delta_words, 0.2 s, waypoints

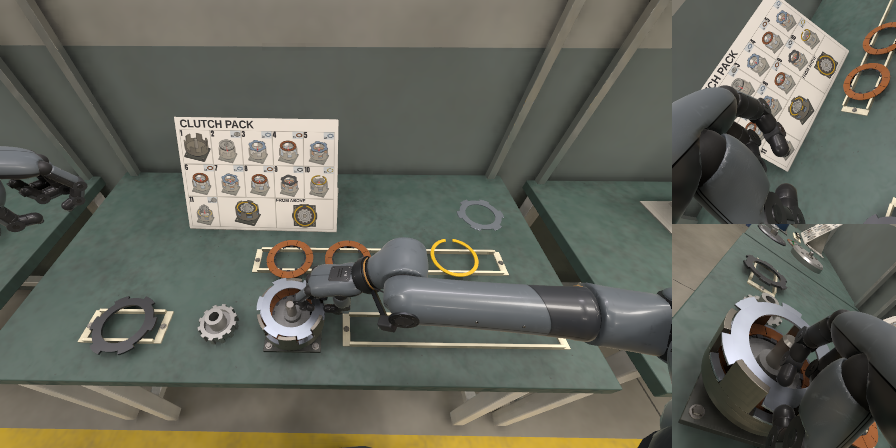R -37 558 273, -23 97 -1, -95 -22 22, 7, tips 16 29 108, 25 61 110, 6 45 63, -14 43 56. L -428 320 310, 0 100 0, -59 0 -81, 12, tips 17 -26 108, 26 -66 109, 6 -44 74, -13 -41 67. Base. Camera 633, 0 74 67, 100 0 0

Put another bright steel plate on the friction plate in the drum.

R down 11 cw 1 close 7t505519490i499481486m500500501r500499501 L right 0t500500500i500501501m500500500r500500499 B500500500
